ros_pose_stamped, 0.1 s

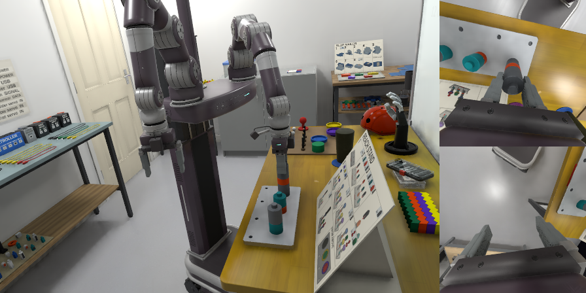R 174 -445 982, 0 -1 -100, 78 62 0, 94. L 387 -101 871, 1 1 -100, -34 94 0, 40. Base. Camera 850 -964 1364, -61 70 -37, 79 60 -13
right_pose: {position: {x: 0.1736, y: -0.4446, z: 0.9817}, orientation: {x: 0.435, y: 0.901, z: -0.003, w: 0.002}}
right_gripper: {position: 0.0940}
left_pose: {position: {x: 0.3873, y: -0.1014, z: 0.8708}, orientation: {x: -0.173, y: 0.985, z: 0.002, w: 0.004}}
left_gripper: {position: 0.0403}
base: {forward: 0.0000, left: 0.0000, turn_left: 0.000}

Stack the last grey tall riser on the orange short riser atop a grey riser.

right_pose: {position: {x: 0.1739, y: -0.4447, z: 0.9817}, orientation: {x: 0.435, y: 0.901, z: -0.003, w: 0.002}}
left_pose: {position: {x: 0.3872, y: -0.1014, z: 0.8691}, orientation: {x: -0.173, y: 0.985, z: 0.000, w: 0.003}}
left_gripper: {position: 0.0583}
base: {forward: 0.0000, left: -0.0001, turn_left: 0.000}
